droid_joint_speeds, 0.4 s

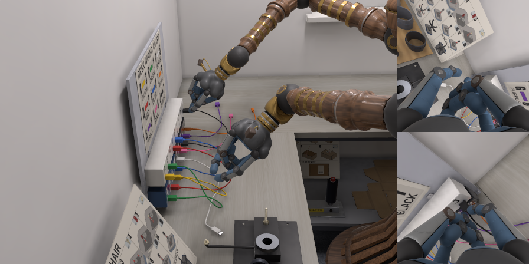R joints 41 105 -111 104 51 -47 -98, 868 -173 159, 70 8 -71, -71 -5 -71, 0, tips 0 27 136, 13 16 177, 0 -26 94, -12 16 177. L joints 71 108 -98 135 45 -79 -75, 671 412 245, 68 38 -63, 55 31 77, 0, tips 0 -27 137, 17 0 179, 0 26 93, -17 0 179. Torso joints 189. Base. Camera 508 1444 962, 17 -85 -49, -98 -17 -6

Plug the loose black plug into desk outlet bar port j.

[0.06, -0.02, 0.01, 0.13, -0.09, -0.05, 0.08, 1.00, 0.000, 0.000, 0.000, 0.000, 0.000, 0.000, 0.000, 0.000, 0.000, 0.000, 0.000, 0.000, 0.01, 0.00, 0.01, 0.01, 0.00, 0.00, 0.00, 1.00, 0.000, 0.000, 0.000, 0.000, 0.000, 0.000, 0.000, 0.000, 0.000, 0.000, 0.000, 0.000, 0.000, 0.002, 0.000, 0.003]
